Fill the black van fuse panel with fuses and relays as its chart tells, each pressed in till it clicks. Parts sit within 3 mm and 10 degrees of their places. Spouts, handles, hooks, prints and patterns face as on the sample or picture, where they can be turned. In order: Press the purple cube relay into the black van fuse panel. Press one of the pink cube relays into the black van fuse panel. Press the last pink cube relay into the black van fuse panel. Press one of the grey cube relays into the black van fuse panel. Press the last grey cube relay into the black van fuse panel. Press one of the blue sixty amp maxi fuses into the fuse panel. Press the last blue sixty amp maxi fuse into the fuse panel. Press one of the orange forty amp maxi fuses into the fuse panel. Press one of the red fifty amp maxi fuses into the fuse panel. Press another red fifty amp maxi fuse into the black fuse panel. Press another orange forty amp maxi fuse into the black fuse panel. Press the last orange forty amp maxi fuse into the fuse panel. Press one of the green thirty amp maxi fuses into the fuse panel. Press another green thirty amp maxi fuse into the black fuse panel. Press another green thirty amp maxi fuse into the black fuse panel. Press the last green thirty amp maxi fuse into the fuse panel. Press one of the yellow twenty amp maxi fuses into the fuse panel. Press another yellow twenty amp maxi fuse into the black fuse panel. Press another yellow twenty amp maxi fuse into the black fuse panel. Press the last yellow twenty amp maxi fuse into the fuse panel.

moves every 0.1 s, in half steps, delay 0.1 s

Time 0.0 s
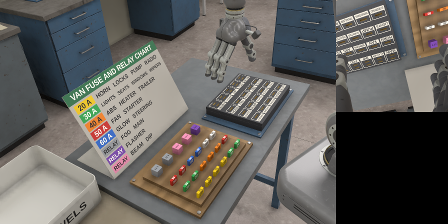C535 R544642514500600500419500442152t500408676i530590678m500590678r470590678e588541432

hold
Ri500503499r500503499
Ri500513494r500513494
Ri500520490r500520490
Ri500528482r500528482
Ri500522485r500522485
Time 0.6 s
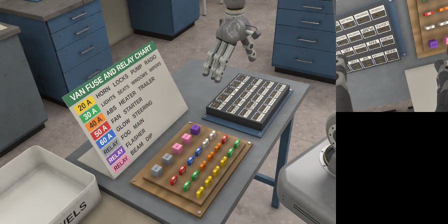C535 R544642514500600500419500442152t500408676i530609669m500590678r470609669e588541432

Ri500515489r500515489
Ri500508494r500508494
hold
Rt500501500m500499500
R498500499500502500500t500509500m500491500
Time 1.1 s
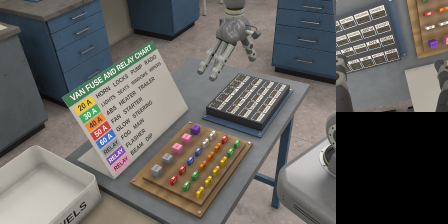C535 R544642514500600500419500442152t500407676i530624658m500590678r470624658e588541432

R494502498499508502500t500512500m500488500
R489506494499512502500t500511500m500489500
R484510490501516503500t500509499m500490499
R477512487501522503500t500508499m500489499
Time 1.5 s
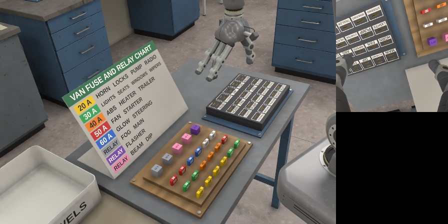C535 R542644513499600500414499449133t500420676i530624658m500576679r470624658e588541432

R471514485499524504500t500507500m500489500
R466518483501524504500t500507500m500488500
R461522479501526504500t500507500m500488500
R457524478501526504500t500507500m500488500
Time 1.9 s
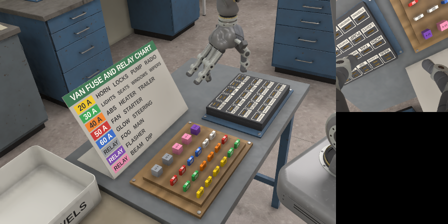C535 R534648509496600501406497467110t500428676i530624658m500562678r470624658e586541432

R457526478501524504500t500508500m500488500
R457526478501524504500t500508500m500488500
R459526479501524504500t500509500m500488500
R459530479500524506500t500510500m500488500
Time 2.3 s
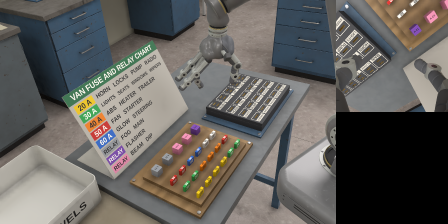C535 R524654505494600502401494486088t500436676i530624658m500548678r470624658e583542433

R461532479500526506500t500510500m500488500
R463534480501526504500t500510500m500488500
R464534481501524504500t500509500m500488500
R466538483501524504500t500511500m500494500
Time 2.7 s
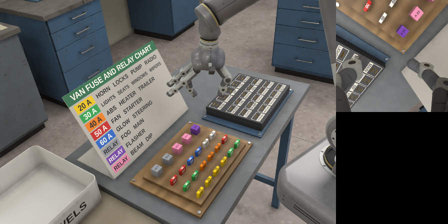C535 R515661500491600503401491506064t500447676i530624658m500534678r470624658e579543434

R468540484501524504500t500511500m500495500
R471540485501524504500t500512500m500496500
R475540487501524504500t500512499
R483538489500526506500t500513499m500498500
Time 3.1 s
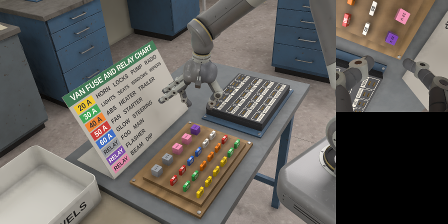C535 R509670497489599506404488525046t500459676i530624658m500529678r470624658e574545436

R488536491500526506500t500504499m500493499
R491532495501524504500t500515496i500498502m500476492r500498502
R493528495501524504500t500505500i500501499m500501500r500501499
R497524497501524504500
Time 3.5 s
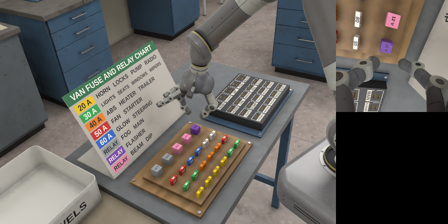C535 R506678496487599508411485544020t500471674i530623659m500514674r470623659e570546437

R498518499501522504500
R498514499499516502500i500502498r500502498
R500510500499512502500
R500504500501508503500
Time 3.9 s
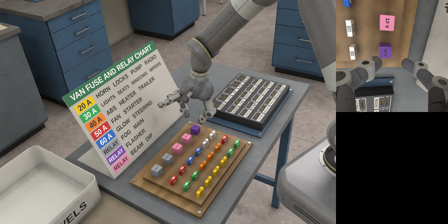C535 R506681496486599509419483555034t500470676i530623659m500528678r470623659e568547437

hold
R501500498i500503497r500503497
hold
hold
R503506499
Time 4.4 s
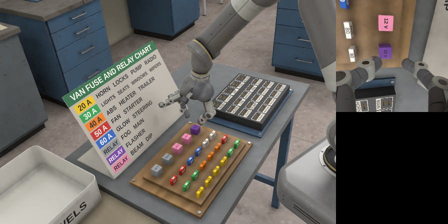C535 R506682495485598510419482556034t500470676i530623659m500528678r470623659e568547437

R505518493
R505530491
R503540492
R504538495
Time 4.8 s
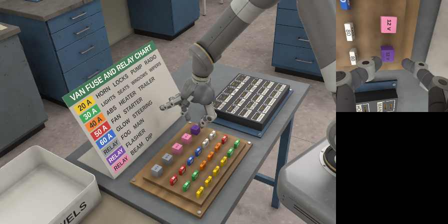C535 R507686494485598510419482556034t500470676i530623659m500528678r470623659e566549439

R503528499
R500514500
R500506500
R500500500
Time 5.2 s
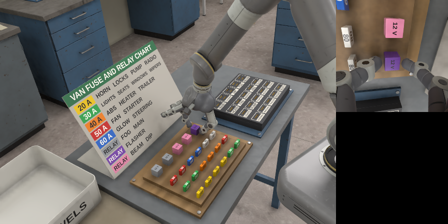C535 R507692494485598510419482556034t500470676i530622659m500528678r470622659e565550441

hold
Ri500502498m500499500r500502498
Rt500509500m500491500
Rt500504499m500494498
Rt500516495i500499500m500476491r500499500
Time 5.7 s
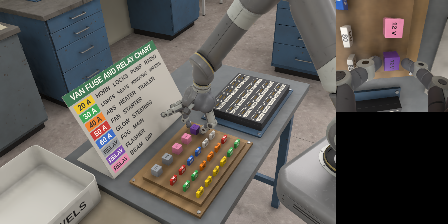C535 R507692494485598510419482556028t500473676i530622660m500524678r470622660e565550441

Rt500502499i500503497m500496499r500503497
Rt500516495i500501499m500478492r500501499
Rt500528488i500499500m500461480r500499500
Rt500535483i500495504m500451470r500495504
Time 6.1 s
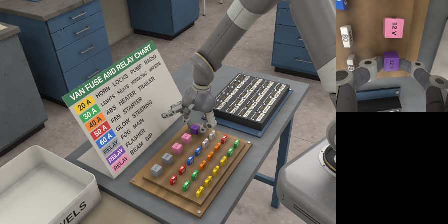C535 R507692494485598510419482556021t500475675i530619662m500520677r470619662e565550441

Ri500494505r500494505
R500492500t500535482i500495503r500495503
R500478500i500497502r500497502
R501456503i500497502r500497502
